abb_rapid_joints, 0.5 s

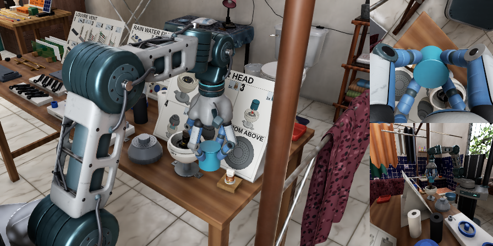R joints 122 -94 16 87 -1 77 -88, 319 -325 956, 0 0 -100, 49 87 0, 49, tips 0 -33 156, 33 0 157, 0 35 157, -36 0 157. Torso joints 494. Base. Camera -383 -409 1446, 84 18 -51, 20 -98 -2
MoveAbsJ [122.2,-94.1,15.9,87.4,-0.6,76.7,-88.2], vmax, fine, tool0;
g_MoveTo 49.4;
Set_thumb [0.0,-33.0,156.3];
Set_index [32.6,0.0,156.7];
Set_middle [0.0,35.4,157.1];
Set_ring [-36.0,0.0,157.4];
Set_torso [494.1];
Set_base [0.0,0.0,0.0];

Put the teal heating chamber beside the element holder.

MoveAbsJ [128.4,-99.7,25.2,95.9,0.2,58.9,-89.6], vmax, fine, tool0;
g_MoveTo 34.9;
Set_thumb [0.0,-4.6,142.3];
Set_index [-8.4,0.0,132.7];
Set_middle [-1.0,-8.6,131.1];
Set_ring [8.3,0.0,131.7];
Set_base [-0.1,0.0,0.0];
